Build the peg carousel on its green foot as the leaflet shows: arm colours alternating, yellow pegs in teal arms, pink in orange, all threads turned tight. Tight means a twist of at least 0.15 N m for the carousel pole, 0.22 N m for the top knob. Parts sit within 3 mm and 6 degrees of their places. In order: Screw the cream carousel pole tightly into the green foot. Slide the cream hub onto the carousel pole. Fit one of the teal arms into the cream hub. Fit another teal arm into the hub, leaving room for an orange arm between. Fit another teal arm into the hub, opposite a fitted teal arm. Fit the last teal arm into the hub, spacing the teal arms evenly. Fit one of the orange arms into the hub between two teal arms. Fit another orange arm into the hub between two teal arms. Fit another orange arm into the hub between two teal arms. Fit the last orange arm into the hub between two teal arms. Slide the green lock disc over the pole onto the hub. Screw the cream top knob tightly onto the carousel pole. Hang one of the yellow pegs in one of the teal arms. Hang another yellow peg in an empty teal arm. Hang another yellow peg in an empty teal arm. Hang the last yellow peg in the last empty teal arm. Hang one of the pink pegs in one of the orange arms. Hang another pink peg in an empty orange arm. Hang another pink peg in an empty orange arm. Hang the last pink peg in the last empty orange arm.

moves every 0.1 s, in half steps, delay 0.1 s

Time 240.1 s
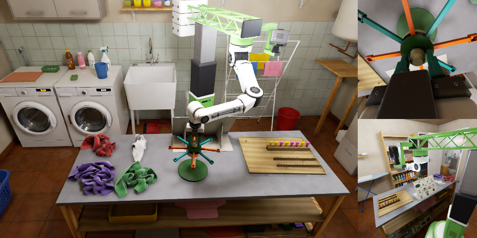C534 R525716502500600500400500499042e603651528

R501502502500382500500
R500500500500384500500e499514504
R500500500500390500486
R500498500500424500500
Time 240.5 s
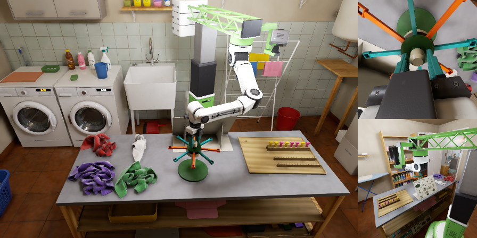C534 R525716502500600500429500430042e603654529

R501500502500462500500
R498498501500486500500
hold
hold
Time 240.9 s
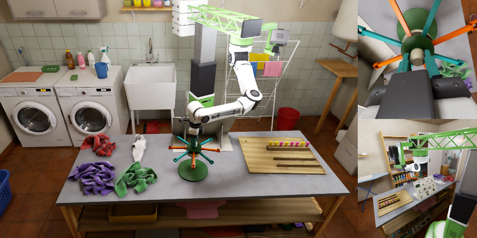C534 R525716502500600500469500405033e603656529

hold
R500500500500500500493
R500500500500500500504
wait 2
R500500500500548500500e501486496
R500500500500596500500
R500500500500612500500
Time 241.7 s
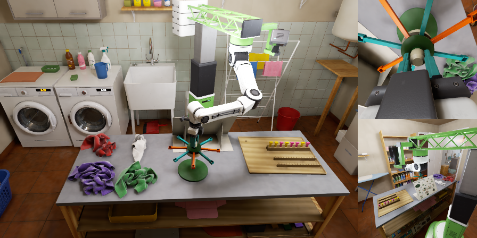C534 R525716502500600500448500415033e603655529

R498500501500614500500e501484496
R500500500500616500500
R500500500500616500500e503484497
R500500500500614500500
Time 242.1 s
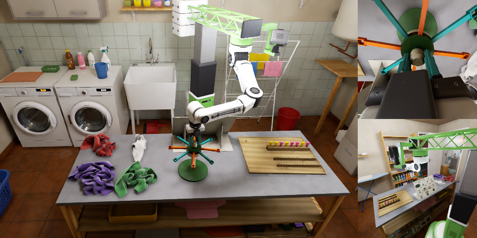C534 R525716502500600500404500473033e603652528

R498500501500614500500
R498500501500614500500e497488497
R500500500500616500500
R500500500500616500500e501486497
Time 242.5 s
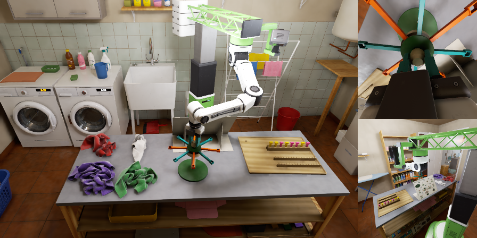C534 R525716502500600500423500563033e603649527

R500500500500614500500
R500500500500614500500
R500500500500616500500e499490498
R500500500500616500500
